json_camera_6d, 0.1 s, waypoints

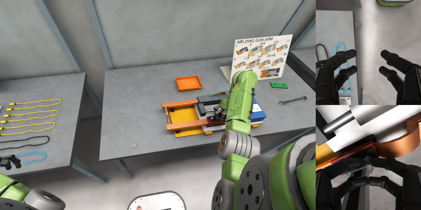R 350 75 802, -5 71 70, 96 21 -15, 11, tips 19 -14 130, 18 13 131, -18 6 127, -18 -8 128. L -569 269 573, 0 58 81, 15 80 -58, 45, tips 18 31 147, 18 -30 147, -18 -30 147, -18 30 147. Base. Head -9 54. Camera 806, 0 -58 -81
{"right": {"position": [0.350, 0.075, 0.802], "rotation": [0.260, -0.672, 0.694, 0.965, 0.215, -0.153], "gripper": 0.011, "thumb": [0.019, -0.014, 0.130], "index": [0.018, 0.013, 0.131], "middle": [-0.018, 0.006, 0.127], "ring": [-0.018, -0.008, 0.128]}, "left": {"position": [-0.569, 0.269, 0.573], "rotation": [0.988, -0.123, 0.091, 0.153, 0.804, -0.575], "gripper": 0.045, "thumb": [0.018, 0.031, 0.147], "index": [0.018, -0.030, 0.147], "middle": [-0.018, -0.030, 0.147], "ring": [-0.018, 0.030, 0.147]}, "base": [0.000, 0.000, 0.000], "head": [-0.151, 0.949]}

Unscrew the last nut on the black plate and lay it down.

{"right": {"position": [0.350, 0.077, 0.803], "rotation": [0.234, -0.676, 0.699, 0.971, 0.194, -0.138], "gripper": 0.013, "thumb": [0.019, -0.016, 0.130], "index": [0.018, 0.014, 0.130], "middle": [-0.018, 0.007, 0.127], "ring": [-0.018, -0.008, 0.127]}, "left": {"position": [-0.569, 0.269, 0.573], "rotation": [0.986, -0.134, 0.094, 0.164, 0.802, -0.574], "gripper": 0.045, "thumb": [0.018, 0.031, 0.147], "index": [0.018, -0.031, 0.147], "middle": [-0.018, -0.031, 0.147], "ring": [-0.018, 0.031, 0.147]}, "base": [0.000, 0.001, 0.000], "head": [-0.146, 0.949]}
